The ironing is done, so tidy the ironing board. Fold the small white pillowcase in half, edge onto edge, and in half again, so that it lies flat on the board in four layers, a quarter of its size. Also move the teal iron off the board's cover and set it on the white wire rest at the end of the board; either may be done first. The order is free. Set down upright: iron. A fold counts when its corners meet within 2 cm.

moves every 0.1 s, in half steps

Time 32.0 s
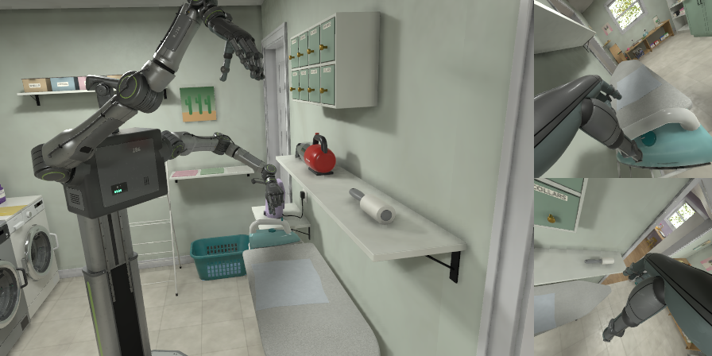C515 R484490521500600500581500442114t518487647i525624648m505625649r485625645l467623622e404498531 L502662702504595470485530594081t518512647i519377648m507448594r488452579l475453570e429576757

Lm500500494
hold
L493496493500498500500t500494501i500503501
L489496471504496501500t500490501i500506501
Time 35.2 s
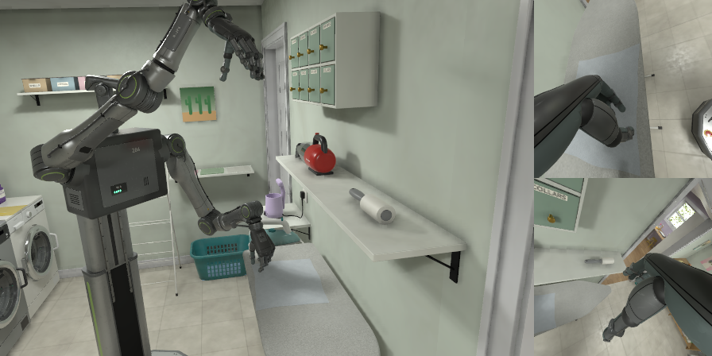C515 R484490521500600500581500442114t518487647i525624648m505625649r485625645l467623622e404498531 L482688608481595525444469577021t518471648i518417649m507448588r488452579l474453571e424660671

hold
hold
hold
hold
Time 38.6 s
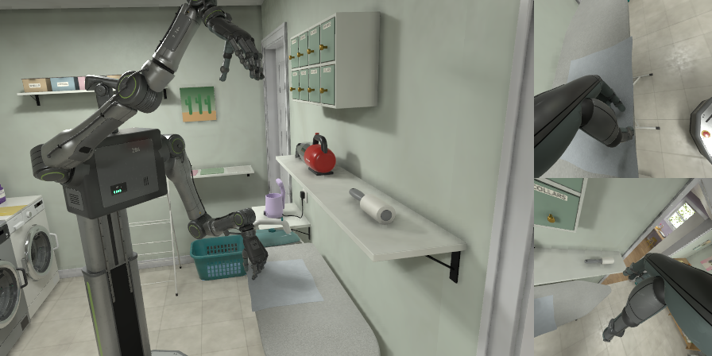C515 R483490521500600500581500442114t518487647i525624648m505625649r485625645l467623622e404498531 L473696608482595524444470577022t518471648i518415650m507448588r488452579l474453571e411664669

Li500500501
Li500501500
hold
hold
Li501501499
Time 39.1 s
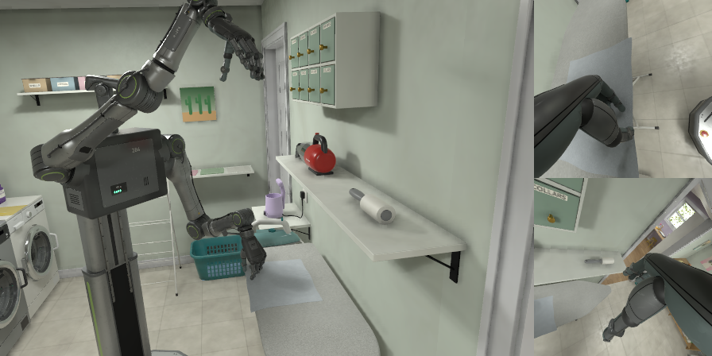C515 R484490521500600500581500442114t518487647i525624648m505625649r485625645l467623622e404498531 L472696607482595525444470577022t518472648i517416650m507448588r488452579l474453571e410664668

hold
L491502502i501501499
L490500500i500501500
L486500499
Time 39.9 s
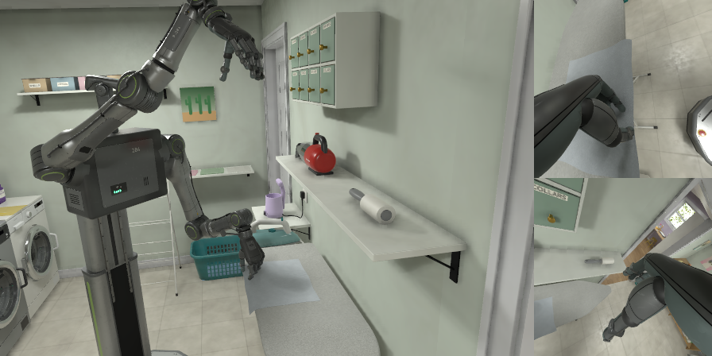C515 R483490521500600500581500442114t518487647i525624648m505625649r485625645l467623622e404498531 L470697607482595525444469577021t518472648i518417649m507448588r488452579l474453571e408665668

hold
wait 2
Li500501501
L496496501t500502500i500498501
L496480501t500506500i500493501
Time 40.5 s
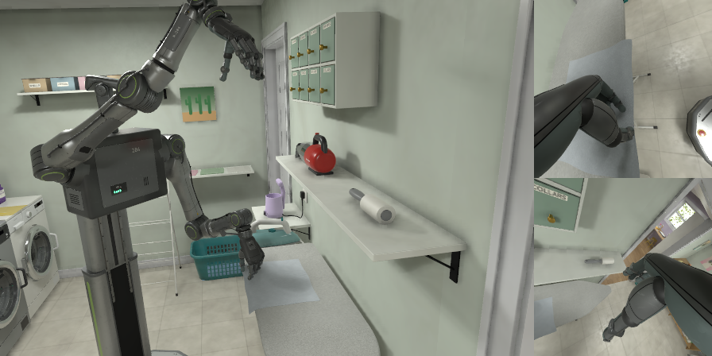C515 R484490521500600500581500442114t518487647i525624648m505625649r485625645l467623622e404498531 L470697607481595525444469577021t518472648i518418650m507448588r488452579l474453571e408665668

L495462505498500498500t500509500i500488500
L493454515491500492500t500511500i500486499
L488458528480500486500i500492499
L481472543471500480500t500505500
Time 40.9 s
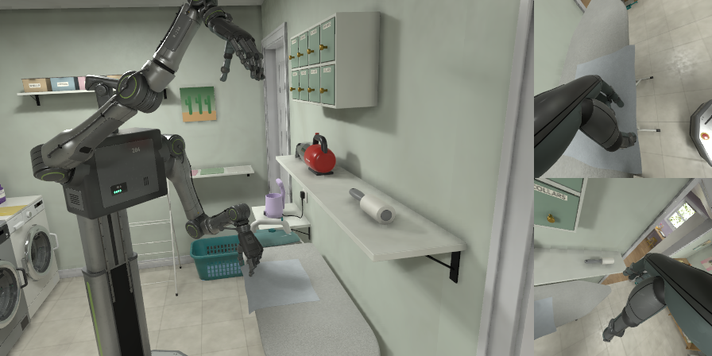C515 R484490521500600500581500442114t518487647i525624648m505625649r485625645l467623622e404498531 L470691609484596521443474578040t518483648i518403649m507448588r488452579l474453571e408664672

L479484555464500475500
L476492560461500472500
L473496562459500471500
L473498562459500471500
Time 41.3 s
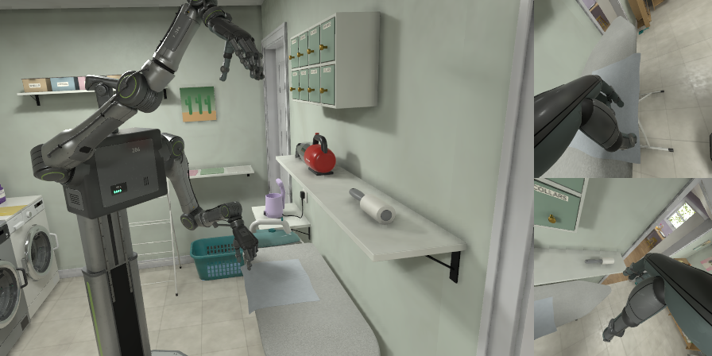C515 R483489522500600500581500442114t518487647i525624648m505625649r485625645l467623622e404498531 L467690618500600500441500581042t518485648i518403649m507448588r488452579l474453571e397661693

L473498562457500469500
L474498560457500469500
L473500562457500469500
L473500562457500469500
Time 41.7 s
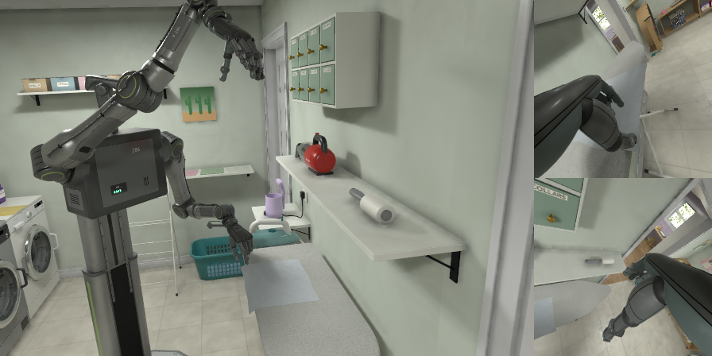C515 R483490521500600500581500442114t518487647i525624648m505625649r485625645l467623622e404498531 L464690626516596478444527578042t518485648i518403649m507448588r488452579l474453571e382653714

L475502562459500471500
L480502557462498474500
L486502550470496478500
L493502535479496484500
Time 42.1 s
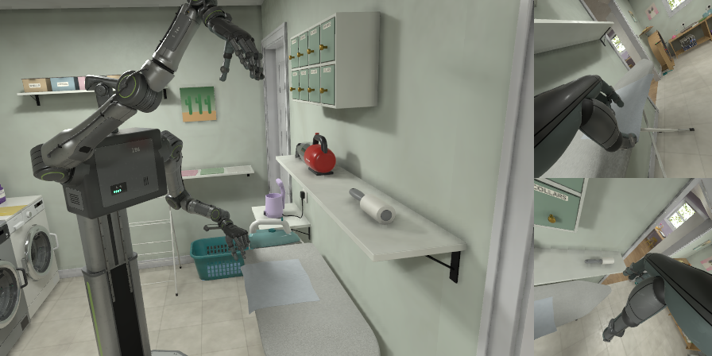C515 R483490522500600500581500442114t518487647i525624648m505625649r485625645l467623622e404498531 L461689633528587460449549571042t518485648i518403649m507448588r488452579l474453571e371644726

hold
hold
hold
hold
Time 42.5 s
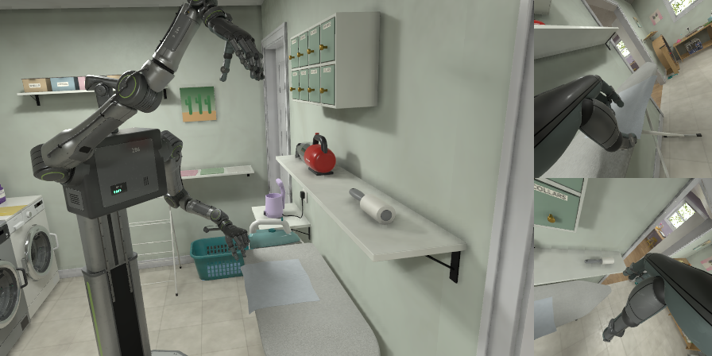C515 R484490521500600500581500442114t518487647i525624648m505625649r485625645l467623622e404498531 L462690635531585457450553568042t518485648i518403649m507448588r488452579l474453571e369642728

L496498501
hold
hold
L496504499496500497500
L498512500493500495500
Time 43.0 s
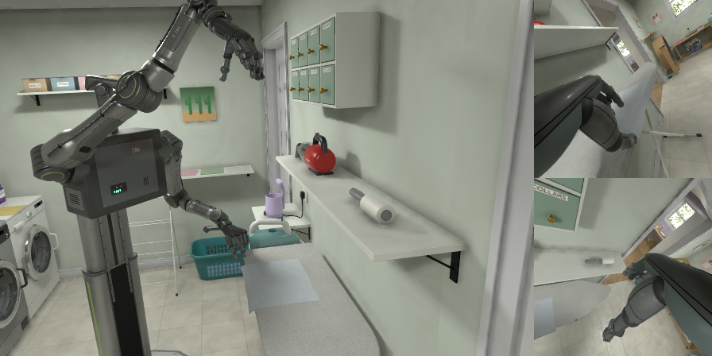C515 R483490522500600500581500442114t518487647i525624648m505625649r485625645l467623622e404498531 L461689635531585457450553568042t518485648i518403649m507448588r488452579l474453571e368642728

L498520500489500492500
L500524500486500489500
L500526502486500489500
L500528502484500489500
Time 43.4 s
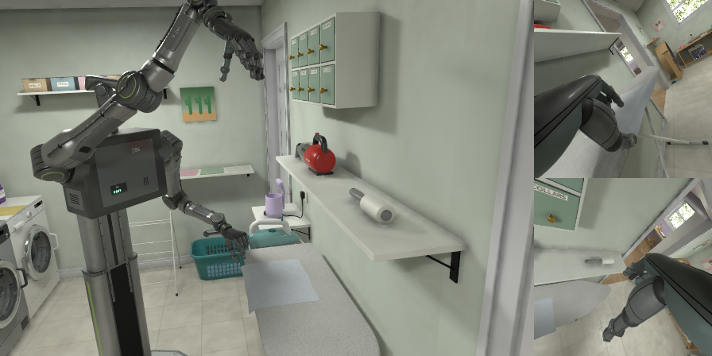C515 R483490521500600500581500442114t518487647i525624648m505625649r485625645l467623622e404498531 L461692635534581452452559565042t518485648i518403649m507448588r488452579l474453571e366644725

L502530502484500489500
L502534502484500487500
L504534503484498487500
L502538502
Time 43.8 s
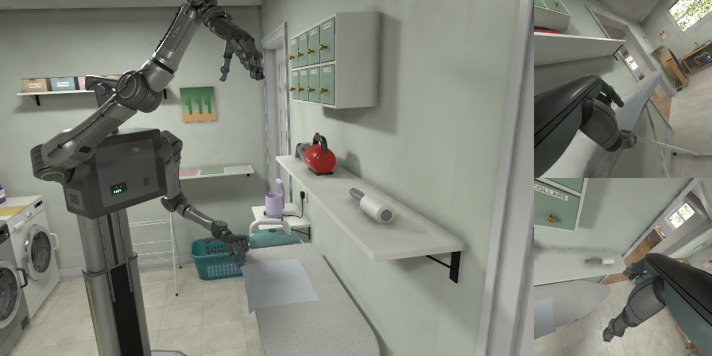C515 R483490521500600500581500442114t518487647i525624648m505625649r485625645l467623622e404498531 L462698635539573445457568560042t518485648i518403649m507448588r488452579l474453571e365646721

L500538502
L498528502
hold
L498504500
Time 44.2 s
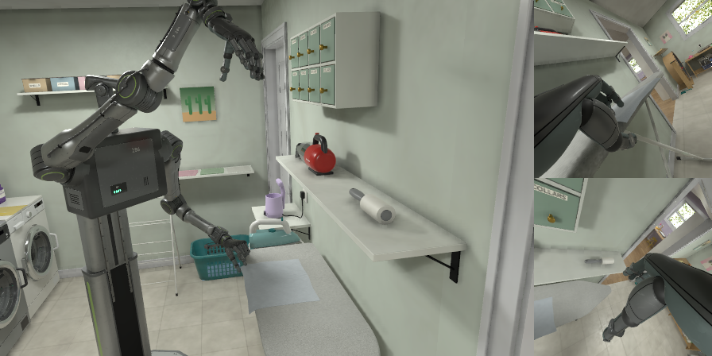C515 R484490521500600500581500442114t518487647i525624648m505625649r485625645l467623622e404498531 L463703635542571443458570557042t518485648i518403649m507448588r488452579l474453571e365648718

hold
hold
L498498498t500497500i500502500
L499498496t500494500i500505500
L499498494
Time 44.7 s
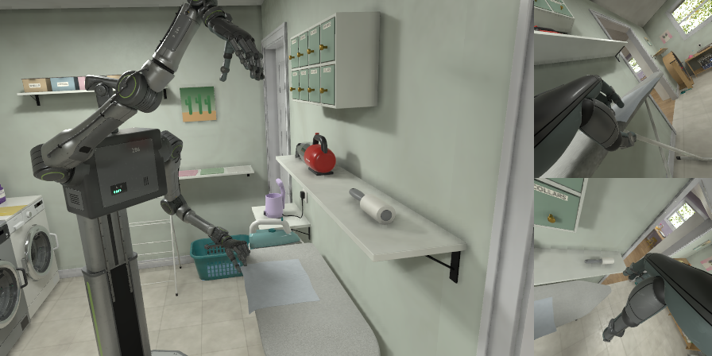C515 R483490521500600500581500442114t518487647i525624648m505625649r485625645l467623622e404498531 L463703635541571443458570557036t518481648i518406649m507448588r488452579l474453571e366648718

L501498494t500496500i500505500
L501498494t500496500i500505500
L501498494
L501498494t500497500i500505500
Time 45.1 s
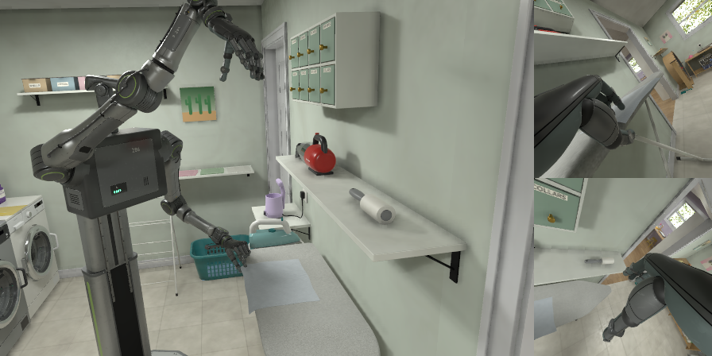C515 R483490521500600500581500442114t518487647i525624648m505625649r485625645l467623622e404498531 L463703634541571443458570557029t518477648i518412649m507448588r488452579l474453571e366649718

L499498494t500496500i499504500
L499498494i499504500
L499496494t500496500i500505500
L502496492t500496500i500505500
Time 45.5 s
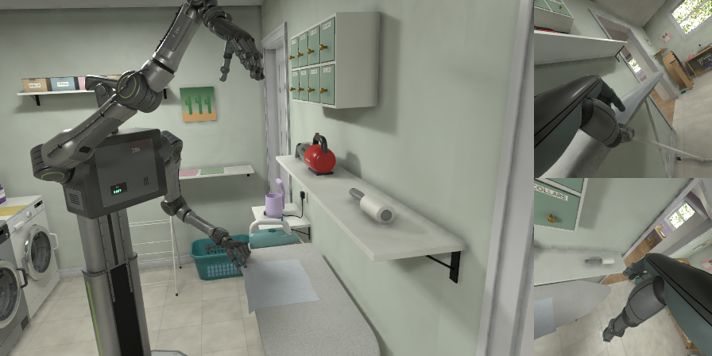C515 R483490521500600500581500442114t518487647i525624648m505625649r485625645l467623622e404498531 L464703633541571443458570557024t518473648i518416649m507448588r488452579l474453571e366649717

L501494494t500496500i500505500
L501494496t500496500i500505500
L498494498t500496500i500505500
L498494500t500496500i500505500
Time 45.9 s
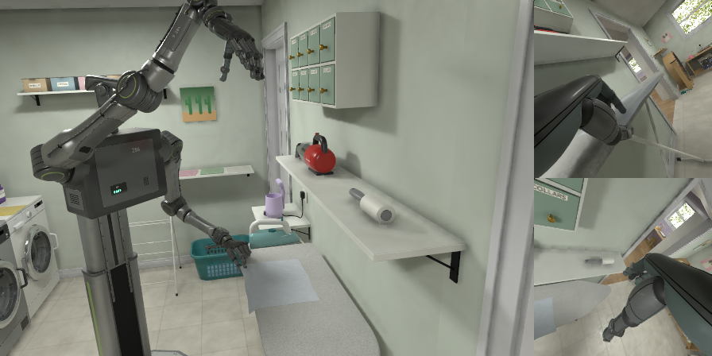C515 R484490521500600500581500442114t518487647i525624648m505625649r485625645l467623622e404498531 L464703632541571443458570557015t518468648i518422649m507448588r488452579l474453571e367650717

L498494500t500495500i500505500
L498492500t500495500i500505500
Lt500496500i501506500
L496492499t500495500i501506500
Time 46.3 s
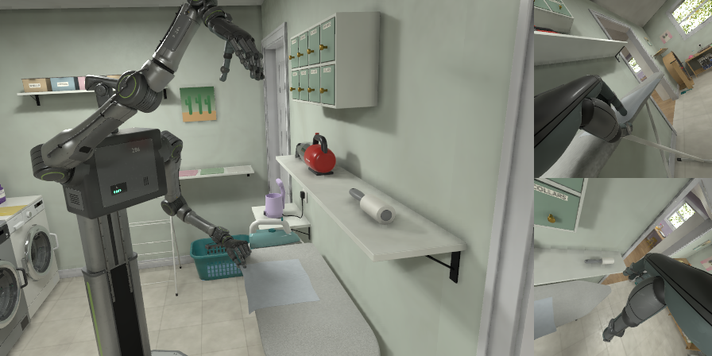C515 R483490521500600500581500442114t518487647i525624648m505625649r485625645l467623622e404498531 L464702632541571443458570557006t518462648i519429650m507448588r488452579l474453571e367649717

Lt500495500i501506500
L496492499t500495500i500506500
Lt500495500i500506500
L498492500t500495500i501506500
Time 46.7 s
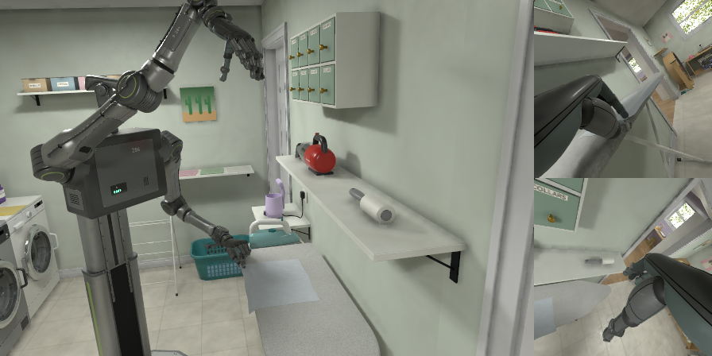C515 R483490521500600500581500442114t518487647i525624648m505625649r485625645l467623622e404498531 L464701632541571443458570557000t518456648i519436650m507448588r488452579l474453571e366649717

Lt500495500i501506499
L498494500t500495500i501506499
Lt500494499
Lt500493499
Lt500493498i501506498r500500499
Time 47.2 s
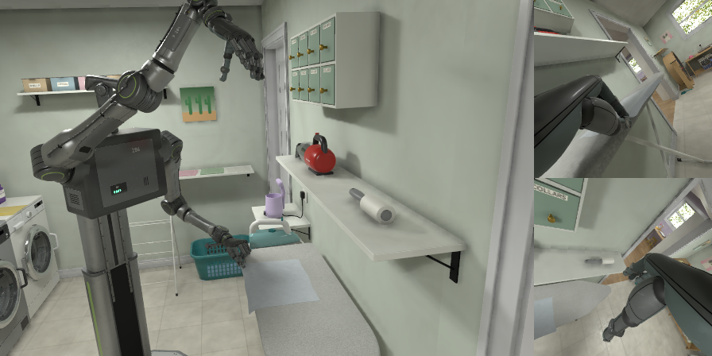C515 R483490521500600500581500442114t518487647i525624648m505625649r485625645l467623622e404498531 L464700632541571443458570557000t518454649i520438650m507448588r488452579l474453571e366649718

Lt501488496i502511496m500500498r500500497l501500498
Lt501483494i503517494m500500496r500500496l501500497
Lt501481494
Li502516494m500500496r500500497l501499497
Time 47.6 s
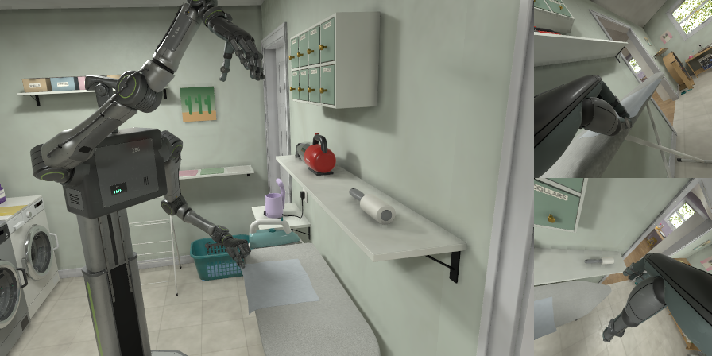C515 R483490521500600500581500442114t518487647i525624648m505625649r485625645l467623622e404498531 L464700632541571443458570557000t519455649i521440649m507448584r488452575l475453568e366649718

Lm500500496r500500497l501499497
Lm500500496r500500497
Lm500500496r500500497l500500497
Lm500500496r500499497
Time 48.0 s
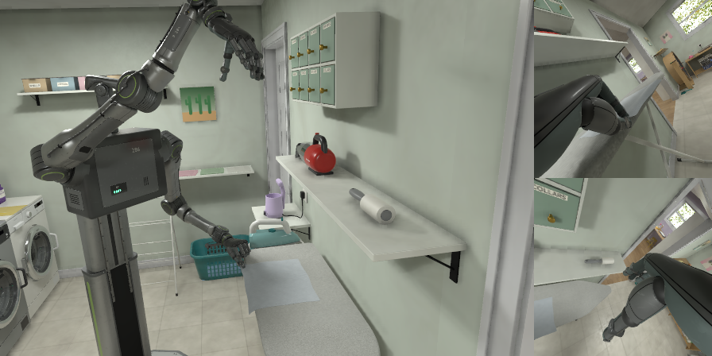C515 R483490521500600500581500442114t518487647i525624648m505625649r485625645l467623622e404498531 L464700632541571443458570557000t518455649i520439649m507448579r489452571l475452564e366649718

L501484496r500499497l500500497
L504466493m500499497r500499497l500499498
L506464489504500503500r499499497l500499498
L508472489509498506500m500499498
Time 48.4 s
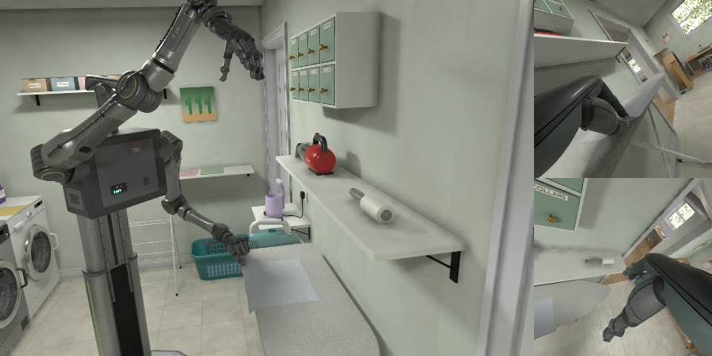C515 R483490521500600500581500442114t518487647i525624648m505625649r485625645l467623622e404498531 L465697631541571443458570558000t518455649i520439649m507447576r489451568l475451562e367648719

L510480490513498509500m500499499r499498499l500499499
L512484490512496511500r500498499
L512486490512496511500
L514488491514496511500
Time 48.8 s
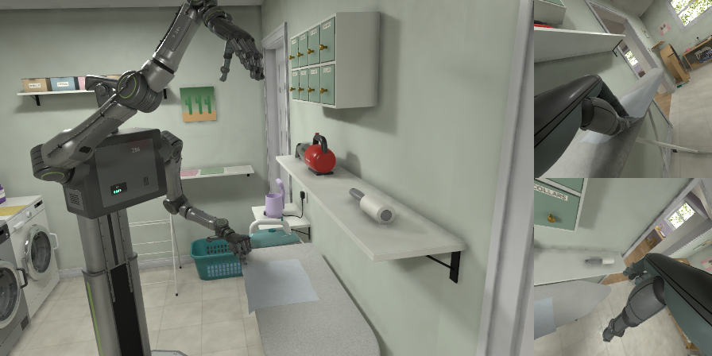C515 R484490521500600500581500442114t518487647i525624648m505625649r485625645l467623622e404498531 L467695630537578449453563562000t518455649i520439649m507446575r488449567l474450561e369648719

L514488489514496511500
L516488489516496511500
L518490489516494511500
L518490489516494511500
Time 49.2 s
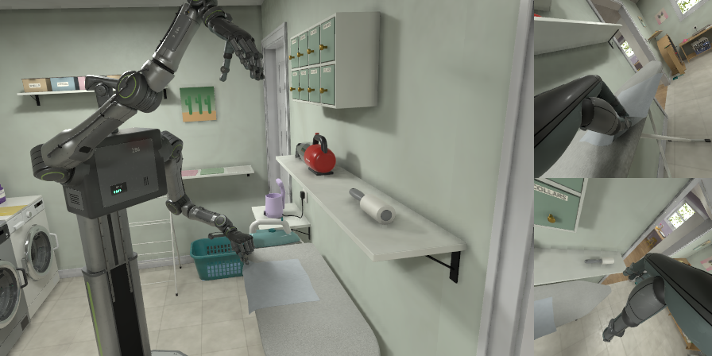C515 R483490521500600500581500442114t518487647i525624648m505625649r485625645l467623622e404498531 L469694628533584457448554566000t518455649i520439649m507446575r488449567l474450561e372649719

L523490488518494514500
L530490482523492517500
L542488476528490522500
L553488468531486527500
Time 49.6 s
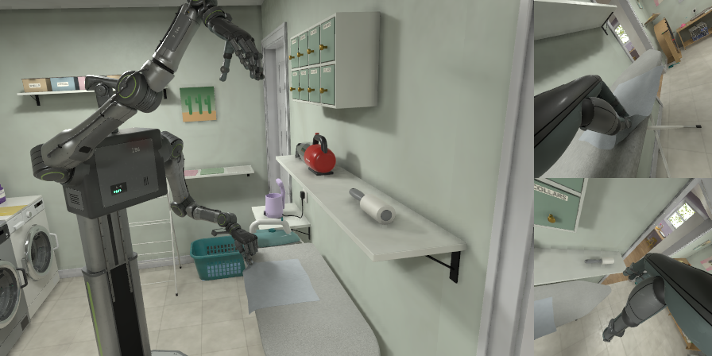C515 R483490522500600500581500442114t518487647i525624648m505625649r485625645l467623622e404498531 L474693626526591468441541570000t518455649i520439649m507446575r488449567l474450561e379651716

L563488461535482531500
L570490455535480531500
L575490450536480534500
L574492445536480534500
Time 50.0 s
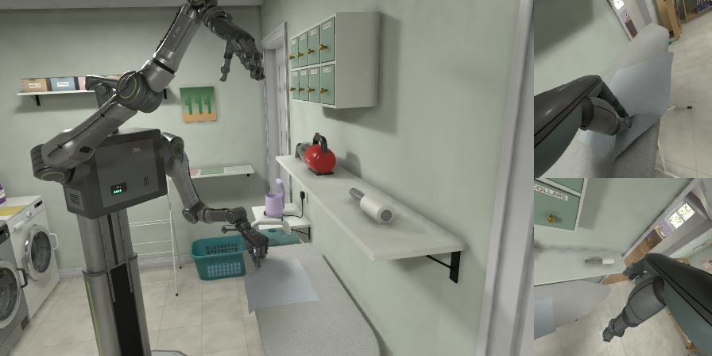C515 R484490521500600500581500442114t518487647i525624648m505625649r485625645l467623622e404498531 L485693620511599487429517569000t518455649i520439649m507446575r488449567l474450561e397657705

L573492439534480533500
L568496434532482533500
L567496428529486530500
L563500419527488528500
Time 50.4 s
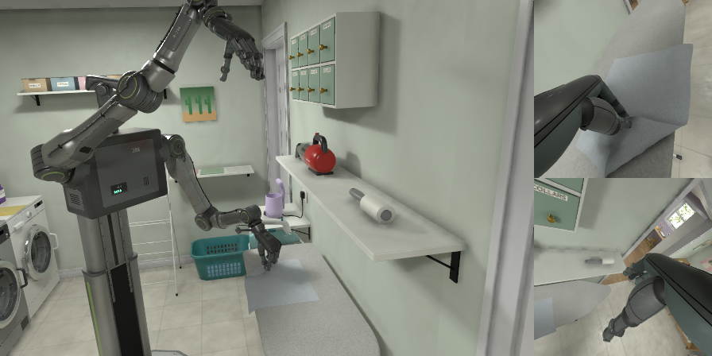C515 R484490521500600500581500442114t518487647i525624648m505625649r485625645l467623622e404498531 L495693610494600504422493563000t518455649i520439649m507446575r488449567l474450561e417660685

L558500412523490527500
L549502406522494525500
L540504402518500522500
L525506397515508517500
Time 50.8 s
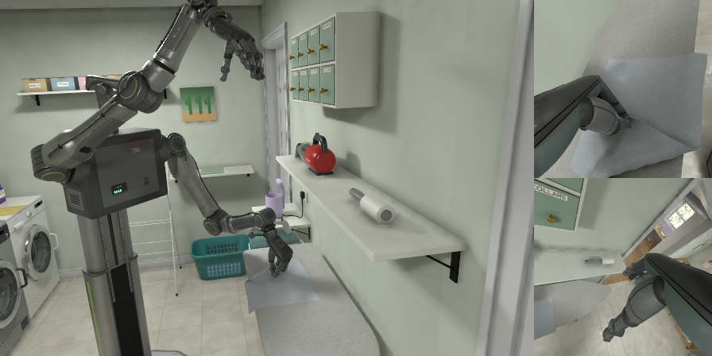C515 R484490521500600500581500442114t518487647i525624648m505625649r485625645l467623622e404498531 L503694597480597514423475558000t518455649i520439649m507446575r488449567l474450561e433657663

L508506396512514513500
L490506396509518508500
L477506400505522503500
L470506413502522500500
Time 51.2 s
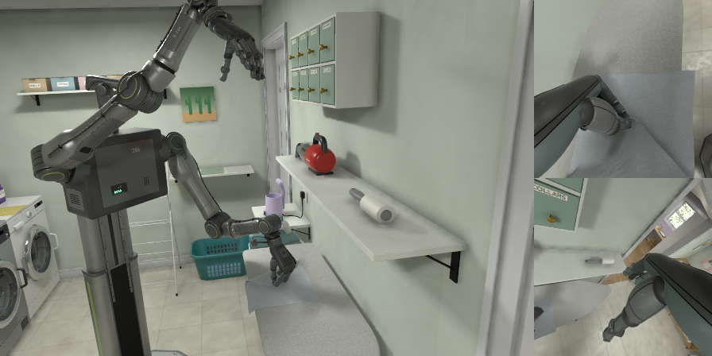C515 R484490521500600500581500442114t518487647i525624648m505625649r485625645l467623622e404498531 L502695581477595521430468564000t518455650i520440649m507446575r488449567l474450561e437654645

L471504429500520498500
L478502455
L487500475
hold
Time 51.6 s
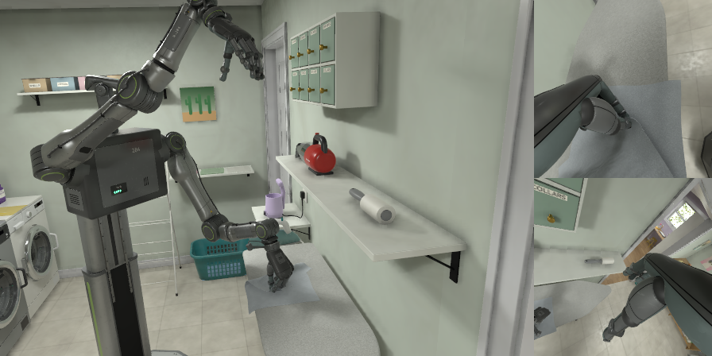C515 R483490521500600500581500442114t518487647i525624648m505625649r485625645l467623622e404498531 L499696574479595523435469569000t518455650i520440649m507446575r488449567l474450561e435654638

hold
hold
hold
hold
hold
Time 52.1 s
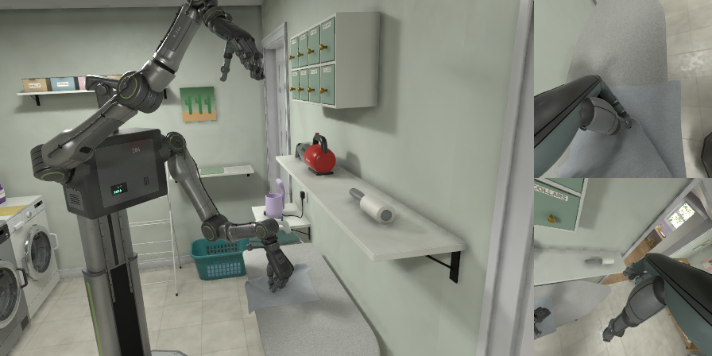C515 R484490521500600500581500442114t518487647i525624648m505625649r485625645l467623622e404498531 L499696574479595523435469569000t518455650i520440649m507446575r488449567l474450561e435654637

Lt501482494i502514495
L498498500500502500500t501491496i501504498m500501505r500501502l500500503
Lt500502498i499491500m500500508r500502507l501503506
Lt500506499i498485501m500501511r500503510l501503509
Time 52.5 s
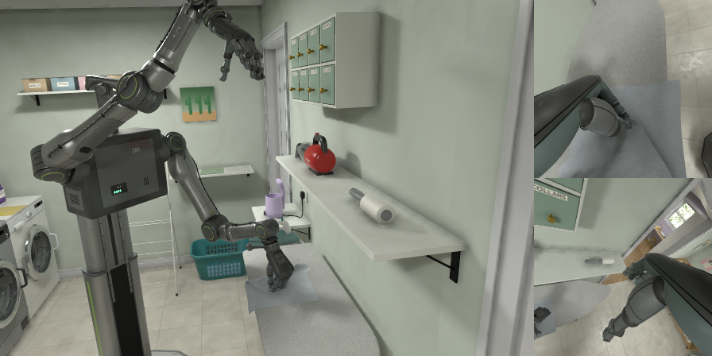C515 R484490521500600500581500442114t518487647i525624648m505625649r485625645l467623622e404498531 L499696573479595523435469569000t518456649i520439649m507447579r488450570l474451563e435654637

L496496499500500500500t500507499i498484499m500501509r500502508
Lt500506500i499491500m500502505r500501505l500500504
Lt500502500i500498500m500500502
hold
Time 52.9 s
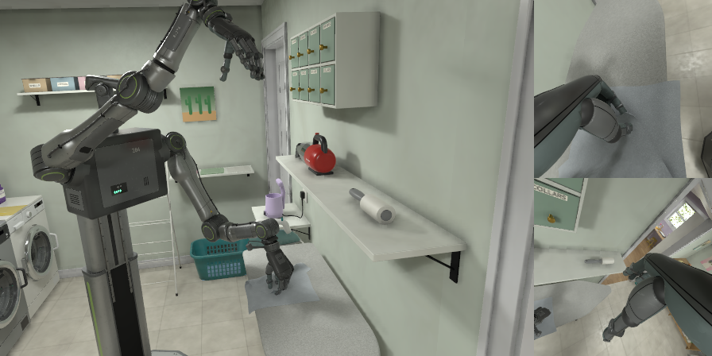C515 R484490521500600500581500442114t518487647i525624648m505625649r485625645l467623622e404498531 L499696573479595523435469569008t518463648i518425649m507448588r488452578l474453570e435654637

hold
hold
L498474502t500503500i499497500
L499454504500498500500t500506500i499494500
L504444509500490498500t500509500i499491500
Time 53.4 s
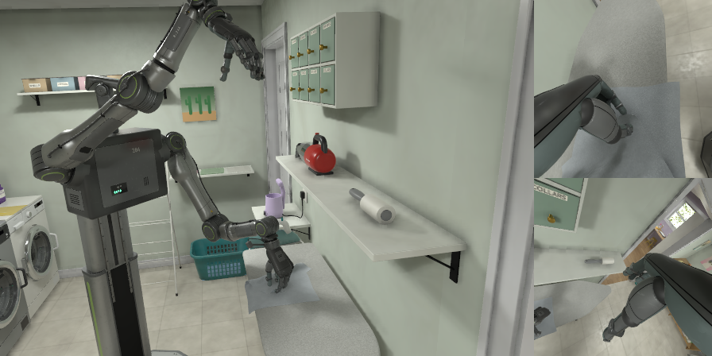C515 R484490521500600500581500442114t518487647i525624648m505625649r485625645l467623622e404498531 L499694574479595523435469569012t518465648i518424649m507448588r488452578l474453571e435654637

L507452514499480496500t500511500i500489500
L511466518500466492500t500511500i500488500
L510478520500458490500t500511500i500489500
L510486520500452490500t500511500i500489500
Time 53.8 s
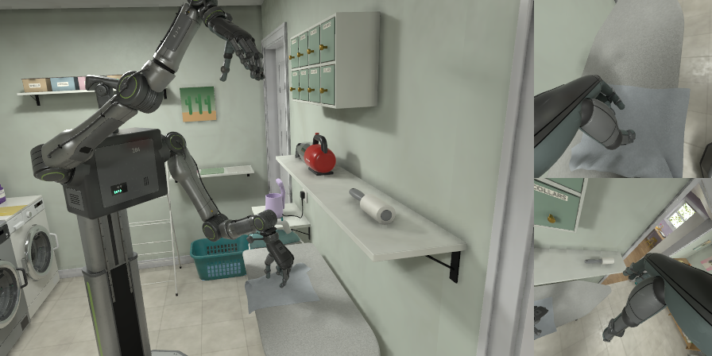C515 R484490522500600500581500442114t518487647i525624648m505625649r485625645l467623622e404498531 L501688576479596518423472557034t518480648i518408649m507448588r488452578l474453571e436654639

L510490520500450490500t500512500i500489500
L512492523500448488500t500512500i500489500
L512492523500448488500t500512500i500489500
L511494525500448488500t500511500i500489500
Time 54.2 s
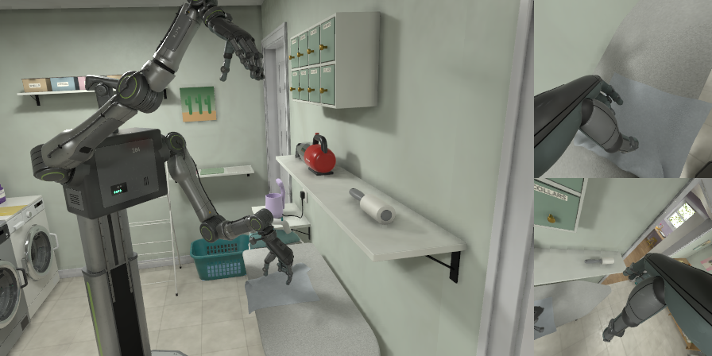C515 R484490521500600500581500442114t518487647i525624648m505625649r485625645l467623622e404498531 L504687579480597512408477533056t518495648i518394649m507448588r488452578l474453571e433655639

L513494525500450488500t500511500i500489500
L513494525500450488500t500511500i500490500
L513494525500450488500t500510499i500491499
L513494525500448488500
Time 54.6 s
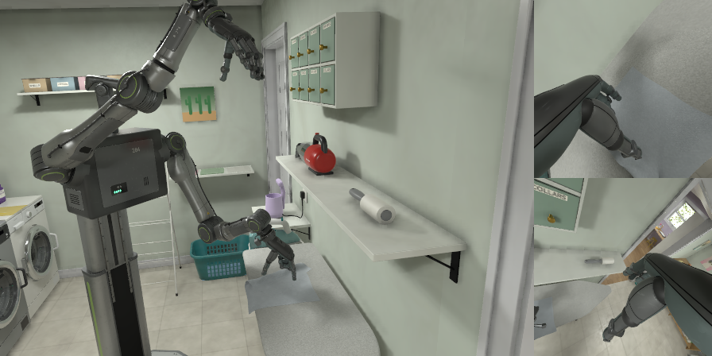C515 R484490521500600500581500442114t518487647i525624648m505625649r485625645l467623622e404498531 L506686583483598507402483507076t518508648i518381649m507448588r488452578l474453571e430656638

L511494525500448488500
L511494525502448488500i500499500
L512494523502448488500
L514494523502448488500
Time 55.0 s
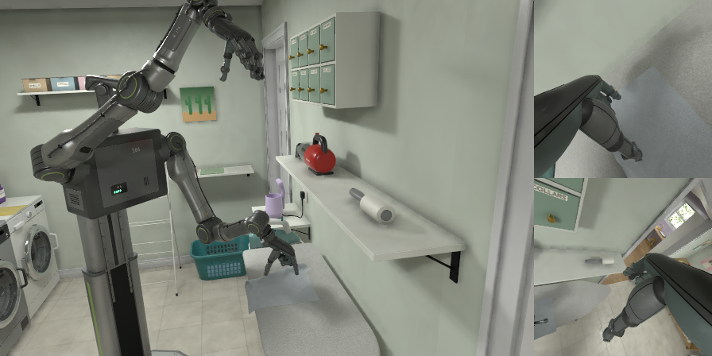C515 R484490521500600500581500442114t518487647i525624648m505625649r485625645l467623622e404498531 L508686586487599504402488483079t518510647i518378649m507448588r488452578l474453571e429656636

L512494523500448488500
L511494525500450488500
L511494525501450486500
L511494525500450488500
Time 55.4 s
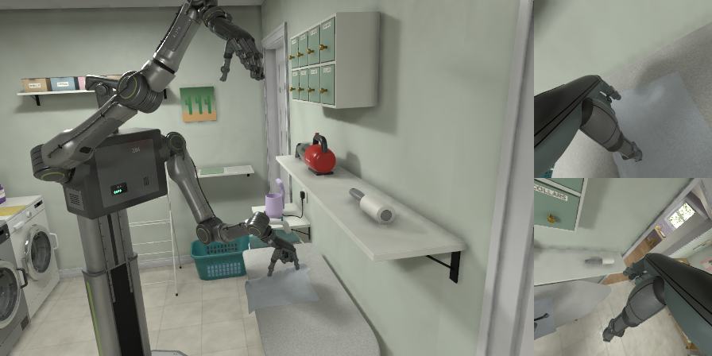C515 R484490521500600500581500442114t518487647i525624648m505625649r485625645l467623622e404498531 L511685591494600501412495453079t518510647i518379649m507448588r488452578l474453571e429656634

L512494523500450488500
L511494518500456490500
L507494514502466492500
hold
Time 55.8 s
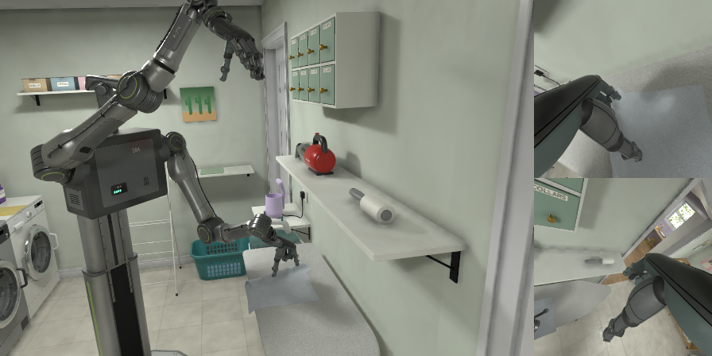C515 R484490521500600500581500442114t518487647i525624648m505625649r485625645l467623622e404498531 L513685593499600500423499436079t518510647i518379649m507448588r488452578l474453571e431654632

L499496504501490496500
L498496502500496498500
hold
hold
hold
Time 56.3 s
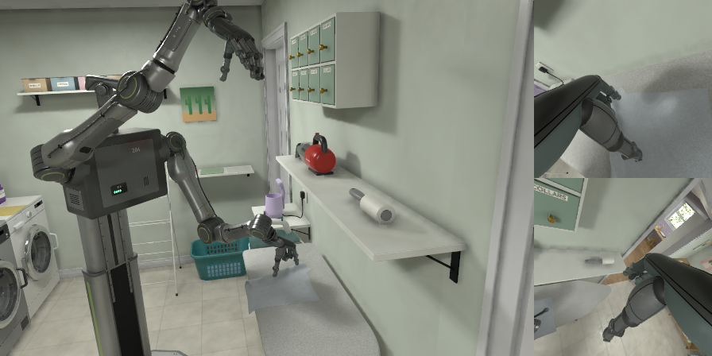C515 R484490521500600500581500442114t518487647i525624648m505625649r485625645l467623622e404498531 L514685594500600500426500432079t518510647i518379649m507448588r488452578l474453571e431654632

L496512501500496500500
L496526501500492500500
L493540503500486500500
L493546503500484500500
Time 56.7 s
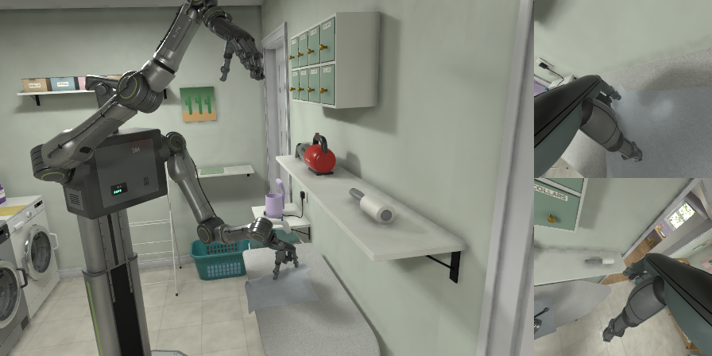C515 R484490521500600500581500442114t518487647i525624648m505625649r485625645l467623622e404498531 L514689594500600500429500429079t518510647i518379649m507448588r488452578l474453571e431654631

L493548505500484500500
L493548505500484500500
L493544505500486500500
L493538503500488500500
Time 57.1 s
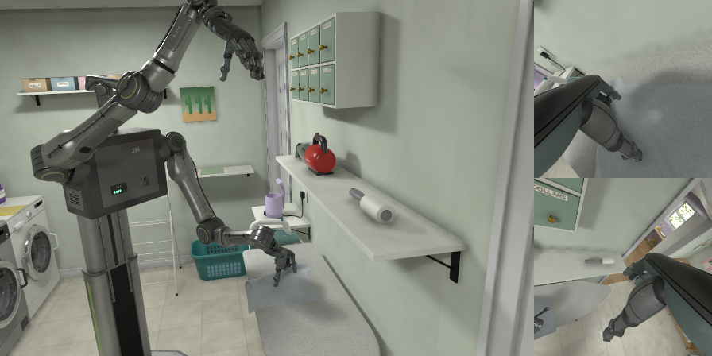C515 R484490521500600500581500442114t518487647i525624648m505625649r485625645l467623622e404498531 L513697595499600500436500424079t518510647i518379649m507448588r488452578l474453571e430654631

L496524501
L496512501500494498500
hold
hold
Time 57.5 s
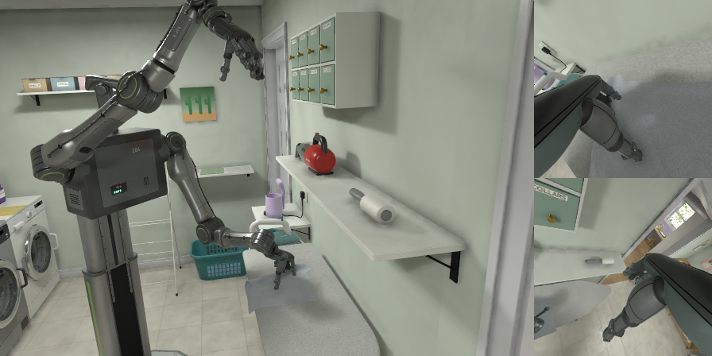C515 R484490521500600500581500442114t518487647i525624648m505625649r485625645l467623622e404498531 L513699595500600500438500422079t517510647i518379649m507448588r488452578l474453571e430654630

L498500500500500500500
hold
Lt501500500
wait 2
L497502495500504500500
L498502487500508500500i500499500
L499502475500514500500t502500500
